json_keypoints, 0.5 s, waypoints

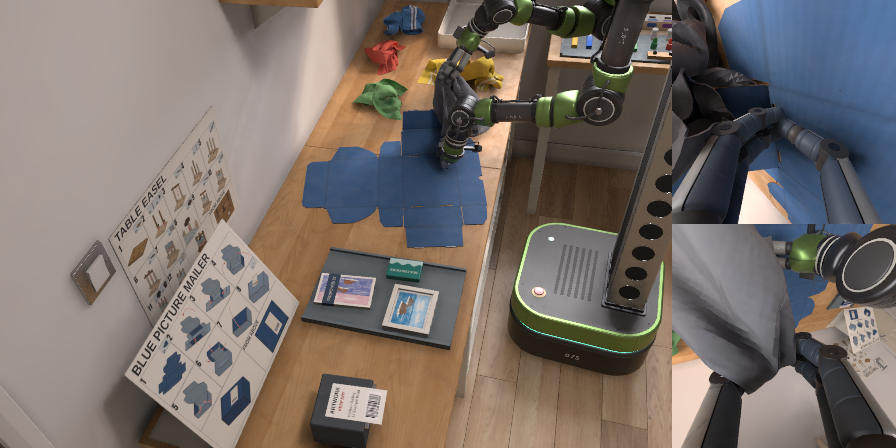R 509 97 256, 39 57 -72, -45 80 38, 0, tips 0 -11 146, 12 2 147, -12 2 147. L 497 151 14, 36 -53 -77, -13 78 -61, 0, tips 0 -1 143, 12 -8 145, -12 -5 147. Base. Camera 118 1621 1221, 33 -64 -70, -92 -38 -10
{"right": {"points": [462.2, 29.3, 342.7, 513.9, 89.4, 252.0, 504.8, 105.5, 259.7], "thumb": [0.0, -10.9, 146.1], "index": [11.5, 2.4, 146.8], "middle": [-11.5, 1.5, 147.3]}, "left": {"points": [453.7, 215.4, 106.0, 495.5, 159.3, 8.0, 498.2, 143.7, 20.1], "thumb": [0.0, -1.4, 142.5], "index": [11.5, -8.0, 145.0], "middle": [-11.5, -5.0, 147.3]}, "base": [0.0, 0.0, 0.000]}

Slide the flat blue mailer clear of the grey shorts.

{"right": {"points": [455.3, 47.7, 371.6, 507.6, 108.2, 281.6, 498.5, 124.2, 289.3], "thumb": [0.0, 14.3, 132.0], "index": [11.5, -15.9, 136.7], "middle": [-11.5, -17.7, 136.2]}, "left": {"points": [452.1, 213.8, 99.0, 493.6, 158.6, 0.3, 496.4, 142.8, 12.3], "thumb": [0.0, -0.2, 143.3], "index": [11.5, -3.6, 144.9], "middle": [-11.5, 0.8, 145.1]}}
